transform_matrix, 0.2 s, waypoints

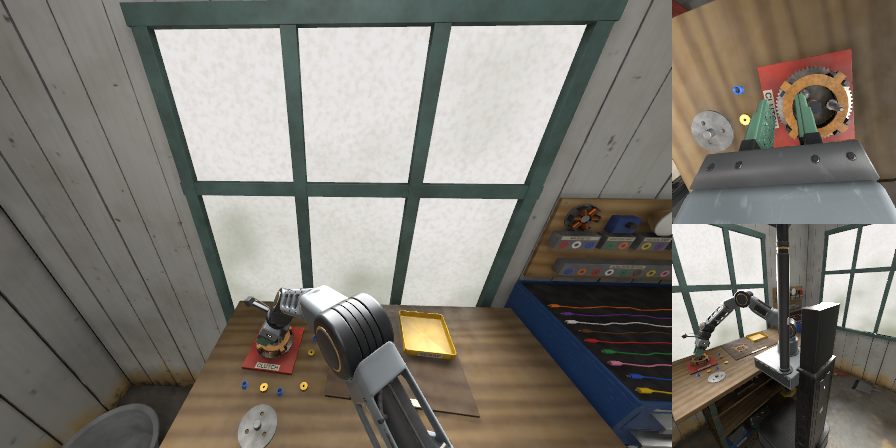R 503 418 115, 5 50 -86, 100 -9 1, 28. Base. Camera 31 170 771, 89 3 -46, 4 -100 0
matrix: 0.072 0.996 0.054 0.503 0.860 -0.090 0.502 0.418 0.505 0.011 -0.863 0.115; gripper: 0.028
base: 0.000 0.000 0.000

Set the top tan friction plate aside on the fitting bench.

matrix: 0.065 0.997 0.050 0.502 0.860 -0.082 0.503 0.418 0.505 0.010 -0.863 0.101; gripper: 0.020
